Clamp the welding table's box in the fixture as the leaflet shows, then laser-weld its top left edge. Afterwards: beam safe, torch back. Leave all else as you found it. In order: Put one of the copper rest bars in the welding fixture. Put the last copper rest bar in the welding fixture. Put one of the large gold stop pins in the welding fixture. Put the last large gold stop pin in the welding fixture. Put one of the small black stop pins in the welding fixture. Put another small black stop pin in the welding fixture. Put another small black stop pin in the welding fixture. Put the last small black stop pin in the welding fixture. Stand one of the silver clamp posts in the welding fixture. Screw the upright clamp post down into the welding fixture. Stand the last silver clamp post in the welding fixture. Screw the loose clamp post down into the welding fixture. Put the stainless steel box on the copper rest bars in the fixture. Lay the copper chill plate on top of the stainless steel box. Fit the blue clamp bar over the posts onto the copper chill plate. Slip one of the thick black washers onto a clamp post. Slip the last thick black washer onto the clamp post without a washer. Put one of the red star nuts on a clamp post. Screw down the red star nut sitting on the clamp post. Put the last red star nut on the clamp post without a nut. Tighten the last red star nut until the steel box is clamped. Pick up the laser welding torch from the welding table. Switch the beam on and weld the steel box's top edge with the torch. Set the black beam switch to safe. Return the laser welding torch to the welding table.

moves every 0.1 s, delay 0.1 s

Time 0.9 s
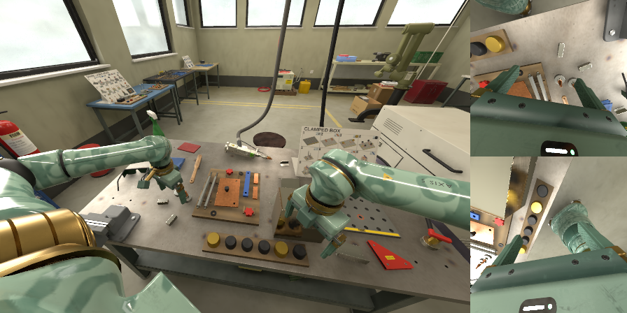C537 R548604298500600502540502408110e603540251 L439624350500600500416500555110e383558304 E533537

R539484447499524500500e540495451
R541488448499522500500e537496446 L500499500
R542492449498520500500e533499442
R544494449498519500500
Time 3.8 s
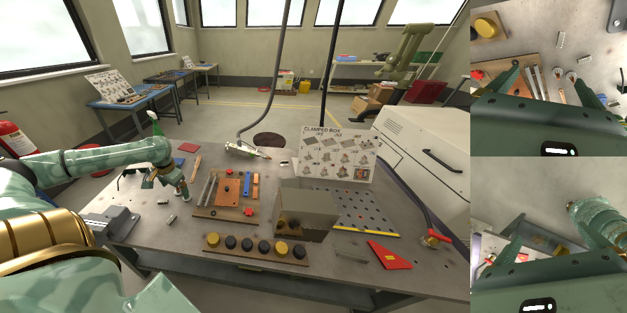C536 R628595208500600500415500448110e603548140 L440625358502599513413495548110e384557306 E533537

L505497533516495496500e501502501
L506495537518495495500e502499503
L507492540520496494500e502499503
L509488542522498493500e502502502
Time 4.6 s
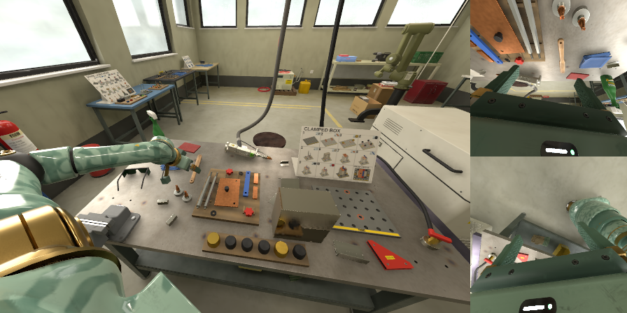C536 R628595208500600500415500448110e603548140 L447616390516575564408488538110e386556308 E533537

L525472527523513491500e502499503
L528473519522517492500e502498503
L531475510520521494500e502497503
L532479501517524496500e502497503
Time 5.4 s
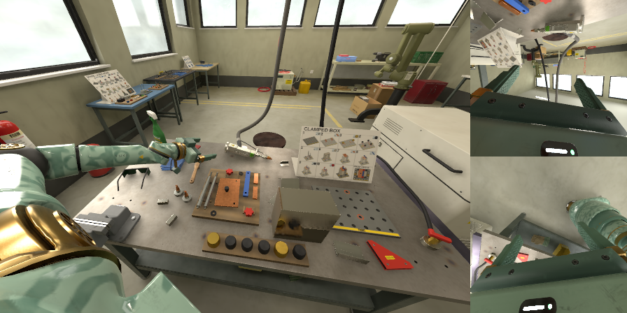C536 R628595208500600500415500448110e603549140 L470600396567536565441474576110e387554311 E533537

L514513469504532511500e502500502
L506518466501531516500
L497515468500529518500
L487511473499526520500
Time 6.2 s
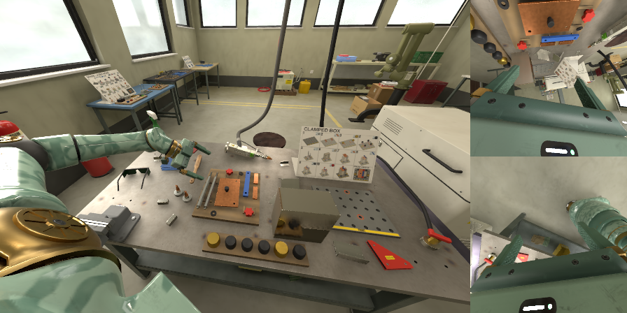C536 R628595208500600500415500448110e603549140 L465609375569571510522466591110e387550312 E533537

L453504495496503524500
L451502497496501523500
L451499499497498522500
L453498499497496521500
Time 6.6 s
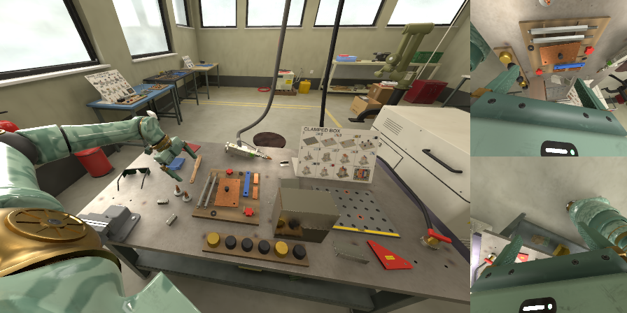C536 R628595208500600500415500448110e603549140 L445610373543590503535481592110e386545310 E533537

L456496499497494519500
L460495499497493517500
L463494498497493515500
L468494498498493513500
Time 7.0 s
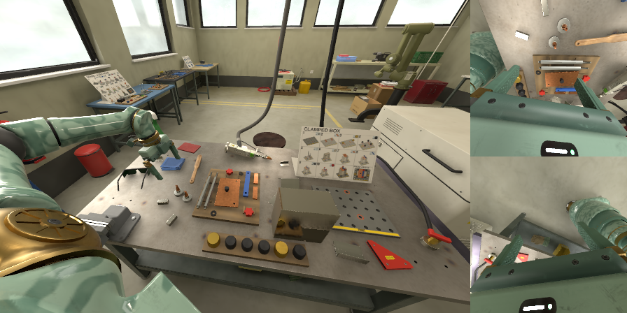C536 R628595208500600500415500448110e603549140 L427609373518598502530493595110e385541308 E533537

L474495498498493511500e497502497
L479495498499494509500
L484496498499495507500e497505498
L488497498499497505500
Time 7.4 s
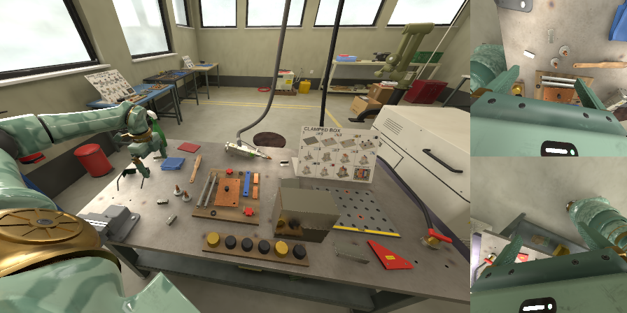C537 R628594207500600500415500447110e603548139 L417606372503600501521499598110e383541307 E533537

L494498499500498503500
hold
L500500500
hold
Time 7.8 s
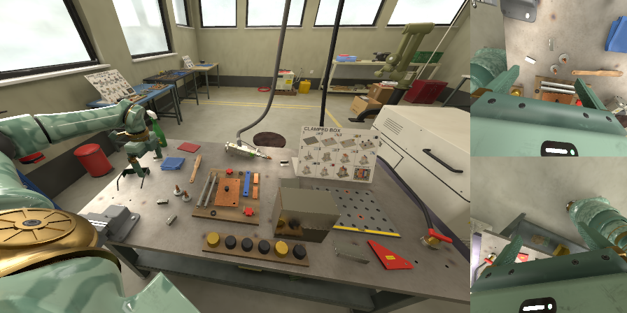C536 R628594207500600500415500448110e603548140 L414605371500600500518500598110e383541307 E533537

Le499504501
hold
hold
hold
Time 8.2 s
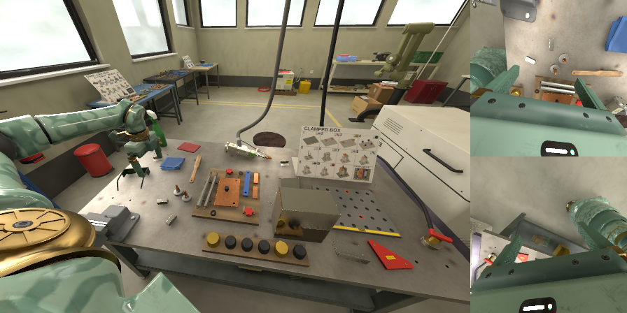C537 R628594207500600500415500448110e603548139 L414605371500600500518500598110e383542307 E533537

B502498500
B505495500
B508491500
B511487501
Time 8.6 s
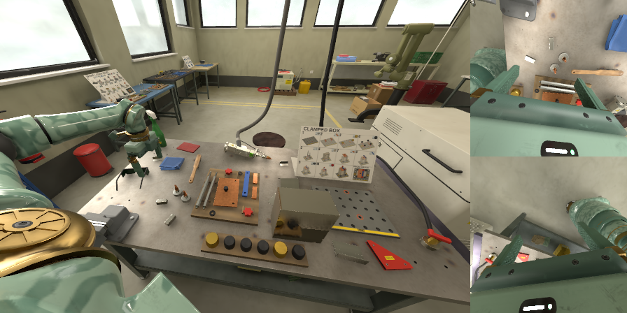C537 R628594207500600500415500448110e604548139 L414605371500600500518500598110e384542307 E533537

B515483501
B519479501
B522476501
B524473501
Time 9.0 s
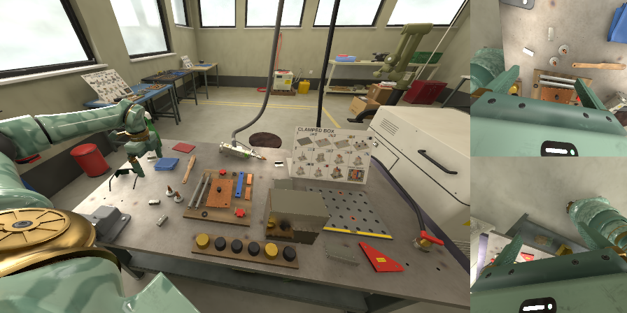C536 R628594207500600500415500448110e603548139 L414605371500600500518500598110e383542307 E533537

B527469501
B530467501
B532464501
B533463501
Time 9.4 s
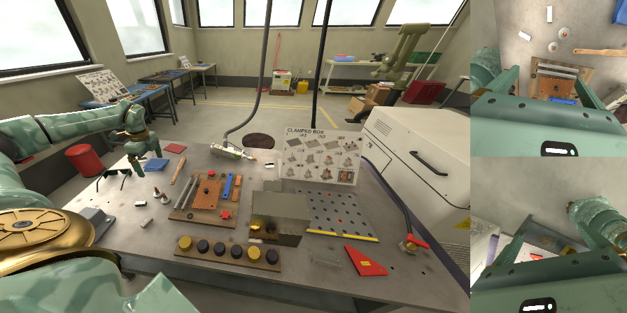C537 R628594207500600500415500448110e603548139 L414605371500600500518500598110e383542307 E533537

B535461501
B536460501
B536459502
B537459502
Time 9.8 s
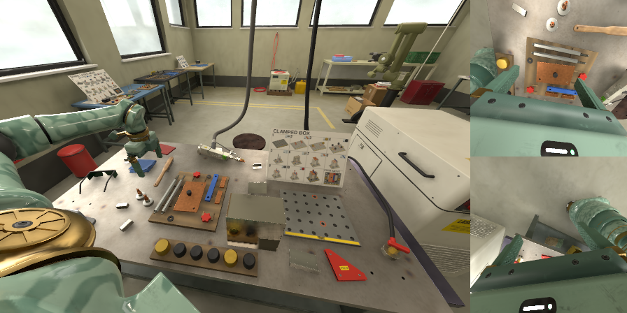C537 R628594207500600500415500448110e603548139 L414605371500600500518500598110e383542307 E533537

B537459501
B536459501
B535460502
B534462502
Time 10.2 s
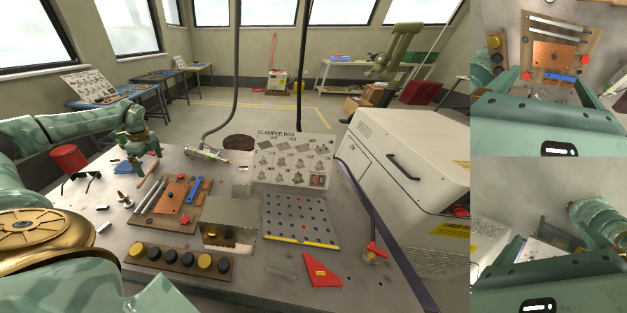C537 R628594207500600500415500448110e603548139 L414605371499600500518500598110e383542307 E533537

B533464501
B531466501
B529468501
B526471501
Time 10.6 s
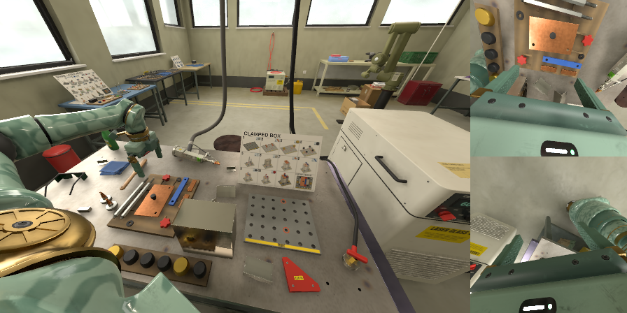C537 R628594207500600500415500448110e603548139 L414605371499600500518500598110e383542306 E533537

B523474501
B520477501
B517481500
B514485500
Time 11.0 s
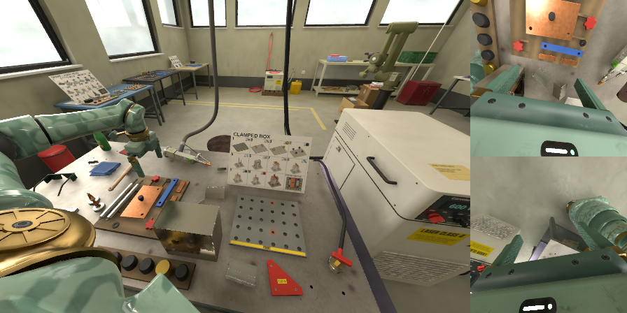C536 R628594207500600500415500448110e603548140 L414605371499600500518500598110e383542307 E533537

B510489500
B506493501
hold
hold
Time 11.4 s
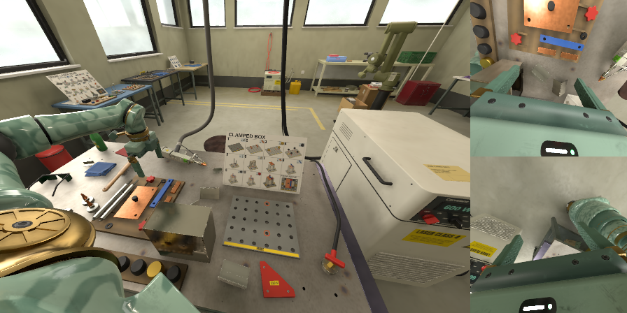C536 R628594207500600500415500448110e603548140 L414605371499600500518500598110e383542307 E533537

hold
hold
hold
R500502500e499495500 L500502500
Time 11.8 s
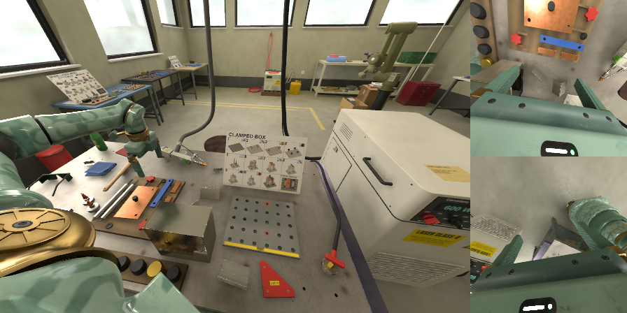C536 R628594207500600500415500448110e603548139 L414605371500600500518500598110e383542307 E533537

R500508499e498486500 L500508500e501504501
R500516500e498480501 L500517500e502508501
R500523500e497480503 L500524500e502509502
R500522500500500500500e497485504 L500523500e503509502
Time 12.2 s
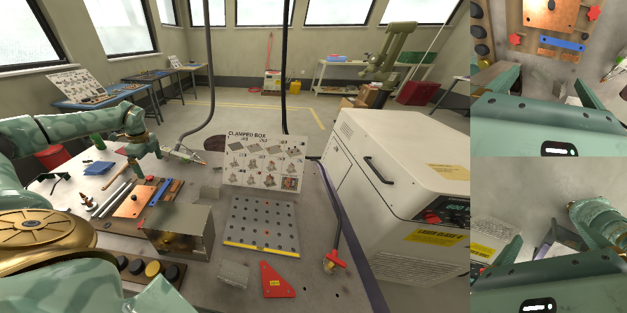C536 R627596206500600500415500447110e602537138 L413607370499600500518500598110e383540306 E533537

R500519499e497489505 L500519500e503508502
R500516499e496491506 L500515500500500500500e503506502
R500516499e494488508 L499515499e503504501
R500511500e492483510 L499511499e504499500
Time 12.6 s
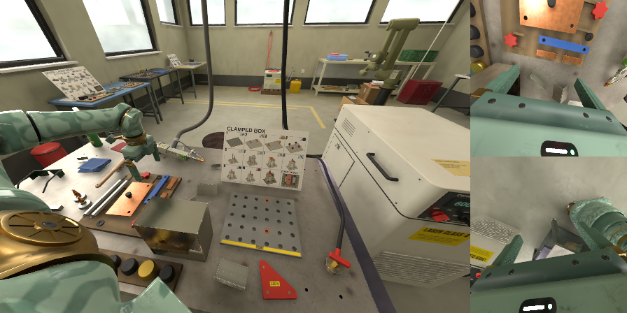C536 R625596204500600500415500448110e598524139 L412607368499600500518500598110e382534304 E533537

Re493481508 Le503494500
R499499499
hold
hold
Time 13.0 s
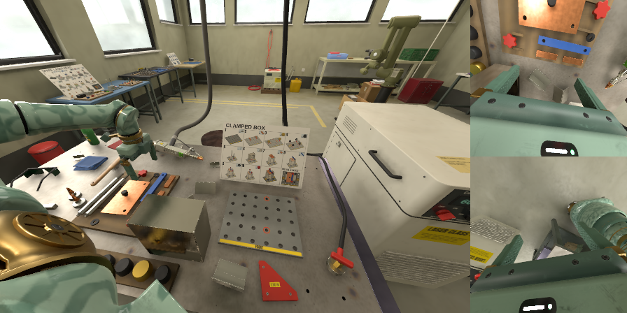C536 R624593203500600500415500448110e596516140 L411605367499600500518500598110e383530303 E533537

hold
L500516500500500499486
L500534499
L500551498500499500500
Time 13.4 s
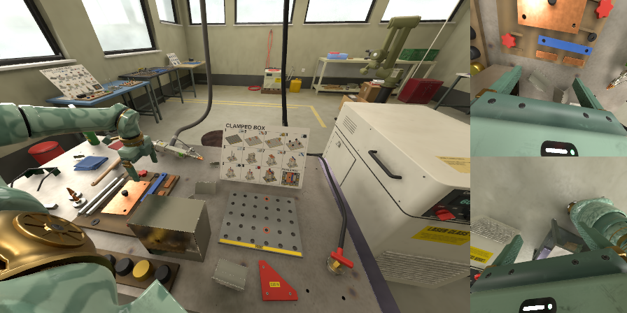C536 R624594203500600500415500448110e596516140 L411612367500600500518500598096e383533305 E533537

L499559498500499500500
L499555498
L499543499
L500525499
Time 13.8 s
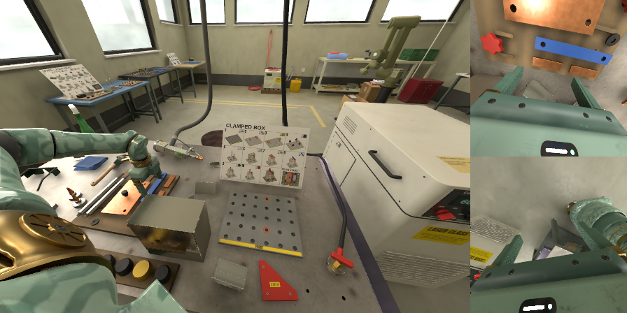C537 R624594202500600500415500448110e596516140 L411634366500600500517500598096e384545308 E533537

hold
hold
hold
L500500500
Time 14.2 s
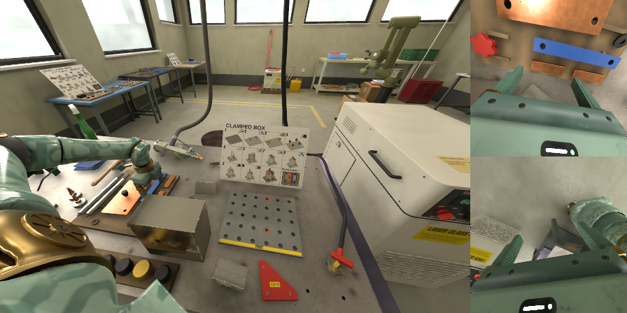C536 R624594203500600500415500448110e596516140 L411636366500600500518500598096e385546308 E533537

L500502500
L501514499
L501525498
L501530498
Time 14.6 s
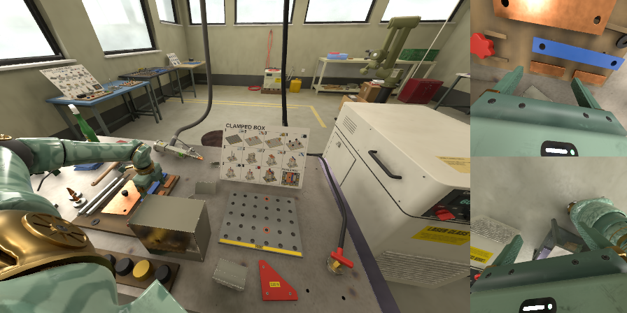C536 R624594203500600500415500448110e596516140 L411642366500600500518500598096e385550309 E533537

L500527499
L500517499
hold
L500501499500500500465
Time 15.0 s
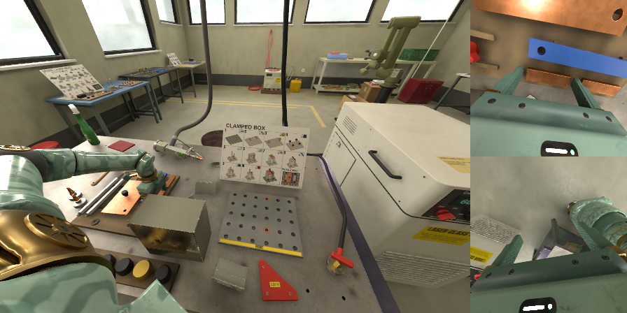C536 R624594203500600500415500448110e596516140 L411649366500600500518500598096e386555310 E533537

hold
L500502499
hold
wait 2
L500491499
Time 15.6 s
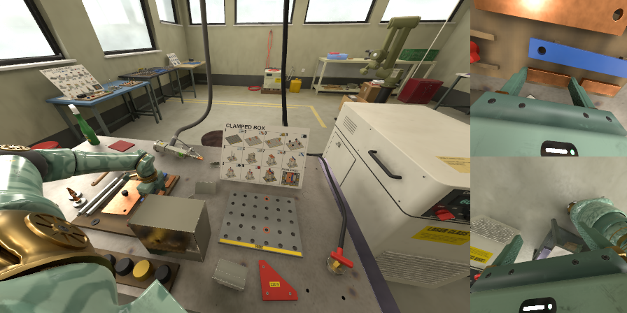C536 R624594203500600500415500448110e596516140 L411649366500600500517500598080e386555310 E533537

L503479499
L518469498
L536469495
L551476493
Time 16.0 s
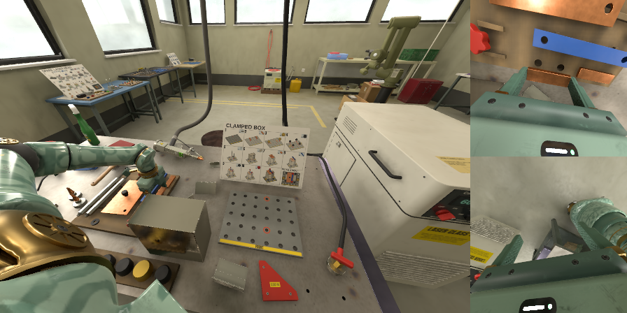C536 R624594203500600500415500448110e596516140 L419639364500600500517500598080e386550310 E533537

L559484493
L563490493
L564493494
L564495493
